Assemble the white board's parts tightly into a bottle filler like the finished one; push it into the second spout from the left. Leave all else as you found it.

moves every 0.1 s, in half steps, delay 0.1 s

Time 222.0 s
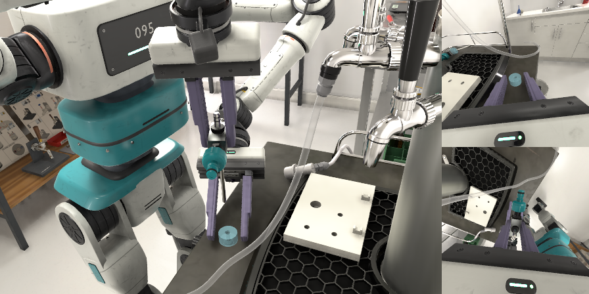C532 R492576373503598520401500512026e417513342 L492625372489542410401500512047e547553470

L500500500500500500461
hold
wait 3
L500484500
L499464501
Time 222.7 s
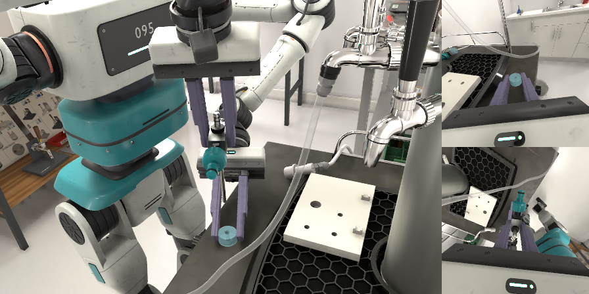C532 R492576373503598520401500512026e417513342 L492625372489542410401500512032e547553470

L499446501
L500438500501500499500
L499446501
L499460501
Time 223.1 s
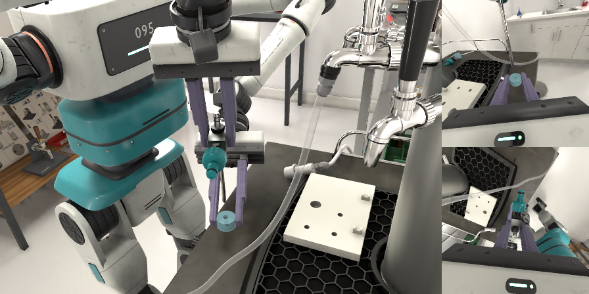C532 R492576373503598520401500512026e417513342 L492615372489543410401500512032e547543472

L500478500
hold
hold
hold
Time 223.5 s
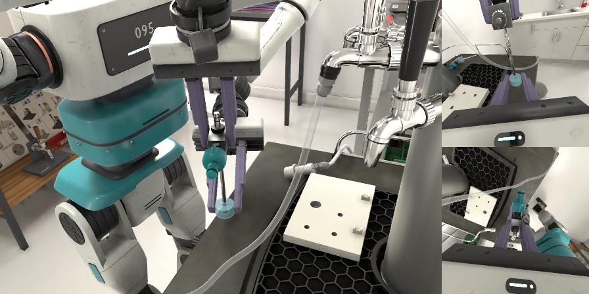C532 R492576373503598520401500512026e417513342 L492609372489543410401500512032e546538473

L500494497
L502490496
L500488497501500501500
L499488499
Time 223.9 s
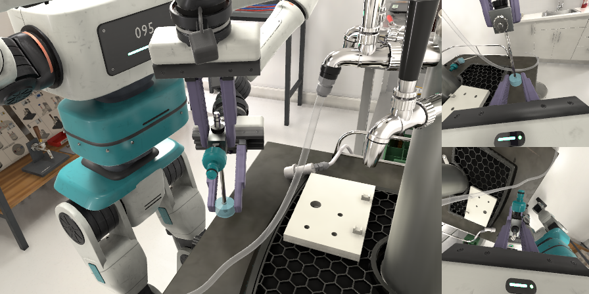C532 R492576373503598520401500512026e417513342 L492608372489543410401500512032e546537473

L500488500
L500488500
L501488499
L500490500
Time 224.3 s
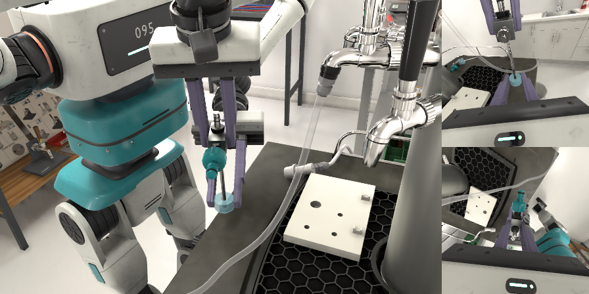C532 R492576373503598520401500512026e417513342 L492605371489543411401500512032e546534473

L500494500
hold
hold
hold
L500482500
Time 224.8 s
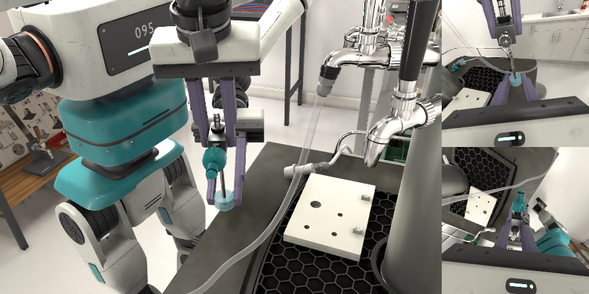C532 R492576373503598520401500512026e417513342 L492604371489543411401500512032e545533473

L500462500
L499446501
L499438501
L501436501e477434522
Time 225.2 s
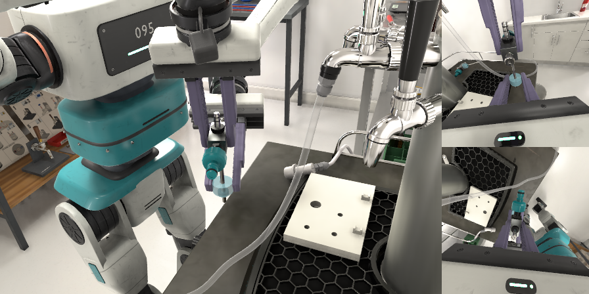C532 R492576373503598520401500512026e417513342 L492595372489543411401500512032e544526476

L503438500
L500450500
L500464500
L500482500
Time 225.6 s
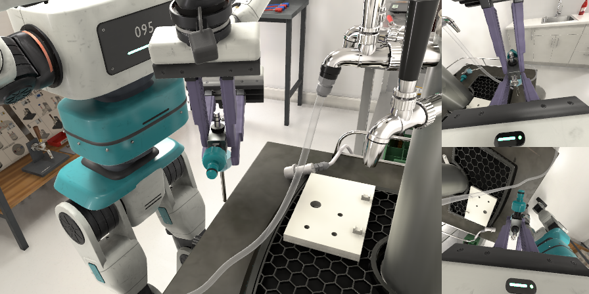C532 R492576373503598520401501512026e417513342 L492583372489544411401499512032e539513480

hold
L500496500
hold
hold
L501504501
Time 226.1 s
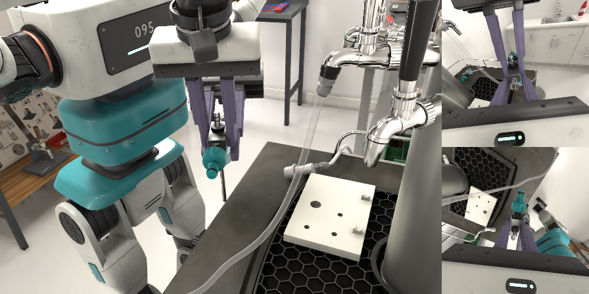C532 R492576373503598520401501512026e417513342 L492582371489543411401499512032e538511481

L501508501
L501508501
hold
hold
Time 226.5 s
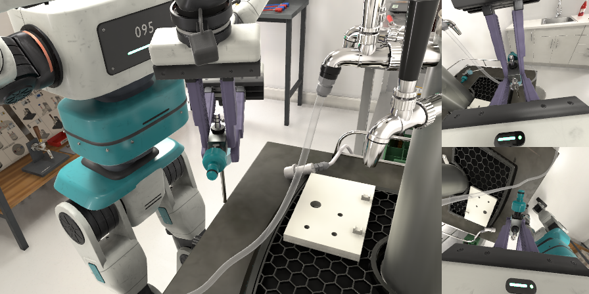C532 R492576373503598520401501512026e417513342 L492582371489543410401500512032e539512481

hold
hold
L500504500
L500506500
hold
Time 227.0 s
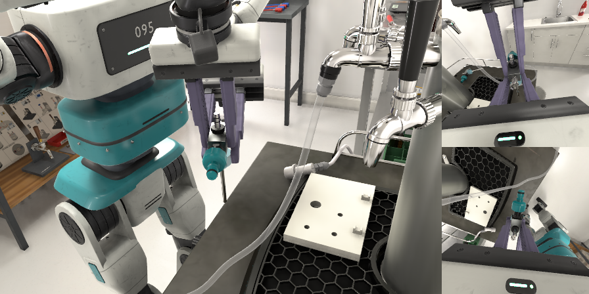C532 R492576373503598520401501512026e417513342 L492583371489543410401500512032e539512481

hold
hold
hold
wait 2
L501494501
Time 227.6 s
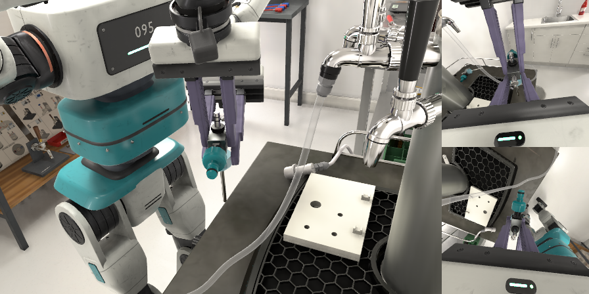C532 R492576373503598520401501512026e417513342 L492584371489543411401500512032e539513481

L501490501
L500488500
L500488500
L500490500
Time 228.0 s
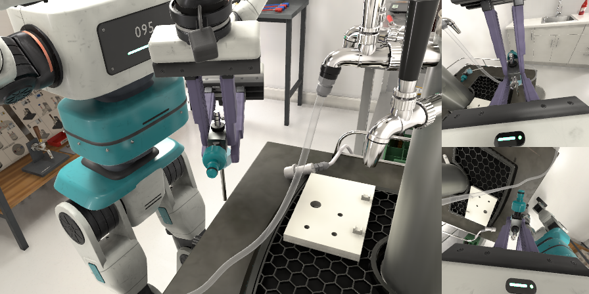C532 R492575373503598520401501512026e417513342 L492582372489544411401499512032e538511481

hold
hold
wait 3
L501502501
hold
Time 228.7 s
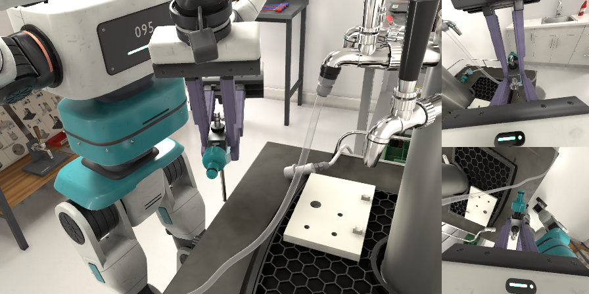C532 R492576373503598520401501512026e417513342 L492582371489543411401500512032e538511481

hold
hold
L500500500500500500511
hold
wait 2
